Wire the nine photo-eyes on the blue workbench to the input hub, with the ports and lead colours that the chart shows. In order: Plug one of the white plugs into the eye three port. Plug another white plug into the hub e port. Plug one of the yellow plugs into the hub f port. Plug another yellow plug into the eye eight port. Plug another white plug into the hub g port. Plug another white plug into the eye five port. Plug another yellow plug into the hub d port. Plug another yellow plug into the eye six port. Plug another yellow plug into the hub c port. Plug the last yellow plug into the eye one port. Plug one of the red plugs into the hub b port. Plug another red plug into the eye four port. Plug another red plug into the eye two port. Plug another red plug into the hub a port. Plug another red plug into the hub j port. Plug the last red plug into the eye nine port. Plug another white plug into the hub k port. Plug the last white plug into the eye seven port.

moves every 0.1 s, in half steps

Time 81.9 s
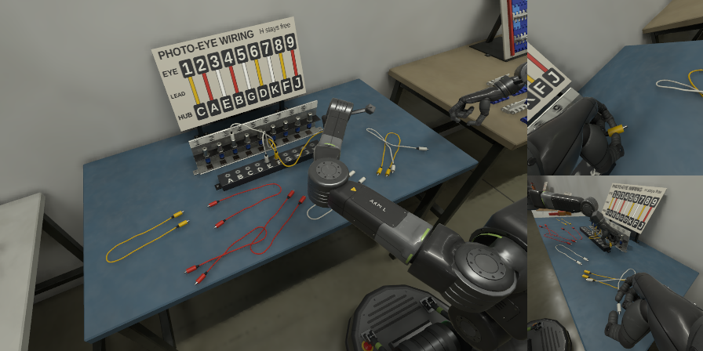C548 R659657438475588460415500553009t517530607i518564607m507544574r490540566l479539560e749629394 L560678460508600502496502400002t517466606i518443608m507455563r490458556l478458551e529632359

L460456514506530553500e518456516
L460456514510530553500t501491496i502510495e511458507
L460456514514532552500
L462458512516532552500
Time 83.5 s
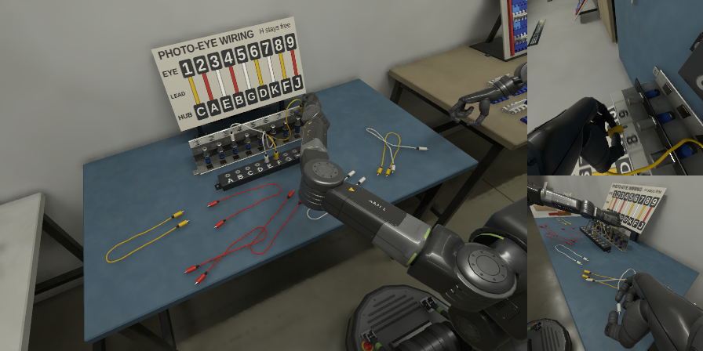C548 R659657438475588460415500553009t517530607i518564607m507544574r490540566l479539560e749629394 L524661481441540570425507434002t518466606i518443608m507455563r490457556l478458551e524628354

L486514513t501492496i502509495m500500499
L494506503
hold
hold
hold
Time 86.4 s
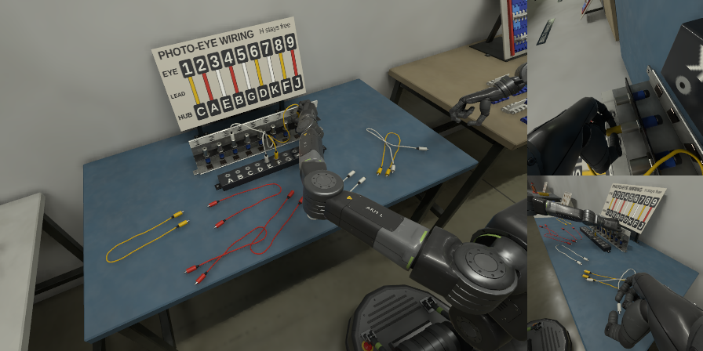C548 R659657437475588460415499553009t517530607i518564607m507544574r490540566l479539560e749629394 L522668482444539573426515435001t515464605i518443608m507455563r490457556l478458551e525639355

R533498514500508500500 L498496496484498516500t501500500i500501500
R561496527500514500500 L498494496t500501500i500499500
R577496533500516500500 L496494496495500507500t499502500
R573496531500516498500 Lt499502499i500499499
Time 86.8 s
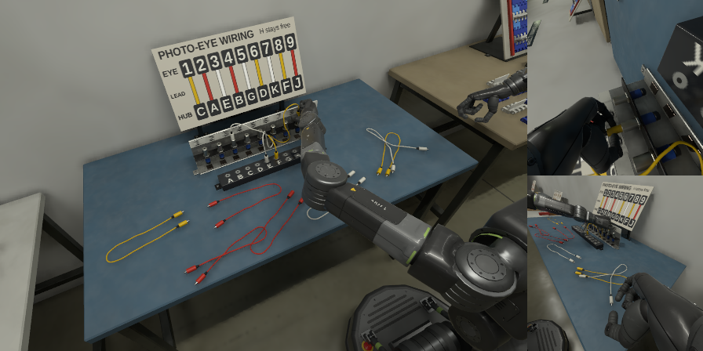C548 R669657442471588462420500560009t517530607i518564607m507544574r490540566l479539560e752630389 L522668482441540570425505434004t515466606i518440608m507455563r490457556l478458551e526632357

R552496520500512498500 L498494496t499503500i500499499
R525498509 L503496490t501505500i500496499m500501504r500501504l501502502
R508498501 L512492481500500498500t502503501i500496499m500501506r500501503l500501503
L526482465498500496500m500500506r500502507l501502506
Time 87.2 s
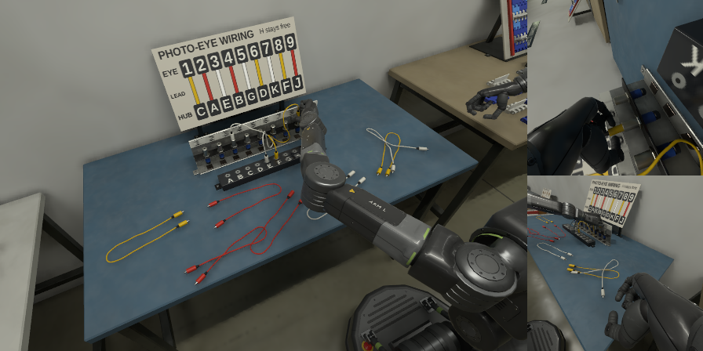C548 R676657446470588464423500564009t517530607i518564607m507544574r490540566l479539560e754630387 L523667480440540570425504434009t515471606i518437607m507456566r490458558l478459553e525632355

L542468450495498493500m500500506r500501504l500500504
L560454434489494489500t501499500i499500500m500500505l500500502
L573446428482492484500i500501501m500501504r500500502l500500502
L590454434474488477500t501500500r500500502e495442489
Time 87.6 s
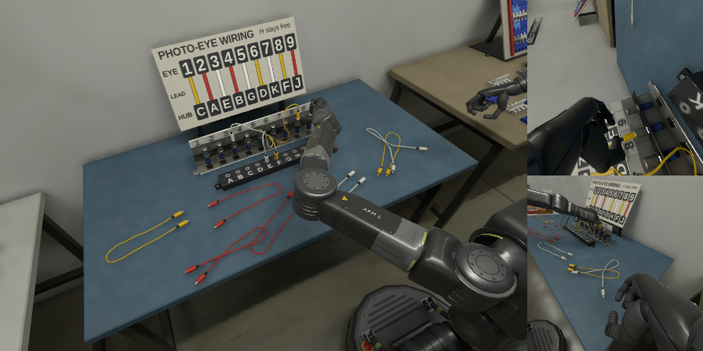C548 R676657445470588464423500564009t517530607i518564607m507544574r490540566l479539560e754630387 L533660469441548565428505431009t517470606i518435607m507456573r490459563l478460557e518629348

L603474447471486471500r500500502e515448514
L620500468468484466500r500500502l500500501
L625520480466482462500
L630526487466482460500l501500501
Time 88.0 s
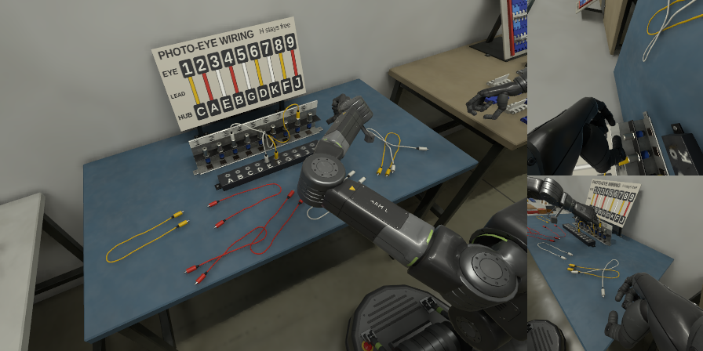C548 R676657445470588464423500564009t517530607i518564607m507544574r490540566l479539560e754630387 L556660461449572547436504423009t517470606i518436608m507457574r490459565l478460559e524622354

L629528485466482460500r500500501e562500559
L631528485469482458500l501501501e562504553
L627528484471482458500e563510549
L626528486473482457500e561522545
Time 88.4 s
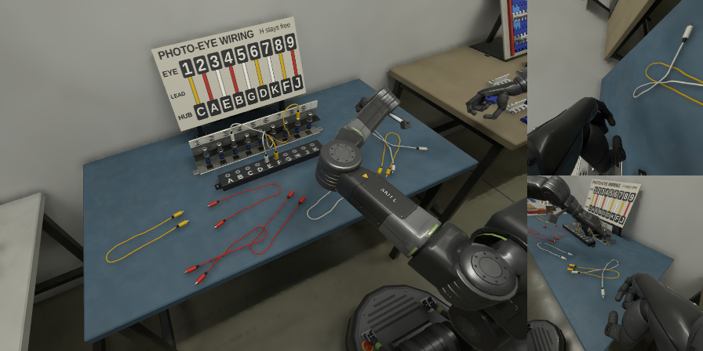C548 R676657445470588464423500564009t517530607i518564607m507544574r490540566l479539560e754630387 L582667457467592523448503415009t517470606i518436608m507457574r490460566l479461560e536622364

L626532486475482455500e560528541
L624532486477482455500e558532537
L625532484479482453500e557536533
L625534482479482453500e553542526
